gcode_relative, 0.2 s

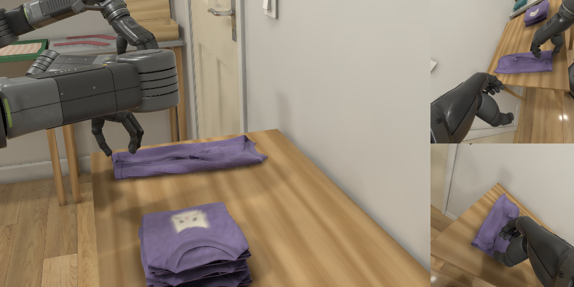R 378 110 53, 9 -2 -100, 98 -16 9, 35, tips 15 22 124, 21 72 125, 4 71 125, -13 73 121, -28 75 109. L 486 315 163, 0 0 -100, -50 86 0, 60, tips 15 -9 124, 21 -84 126, 4 -84 125, -12 -84 122, -27 -87 109. Base. Camera 147 -993 489, 36 86 -37, 91 -40 -5

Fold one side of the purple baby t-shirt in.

T1 G91 G1 X-0.4 Y0.3 Z-2.1 A0.0 B0.0 C0.0 S35.4
T2 G91 G1 X0.0 Y0.0 Z0.0 A0.0 B0.0 C0.0 S59.5
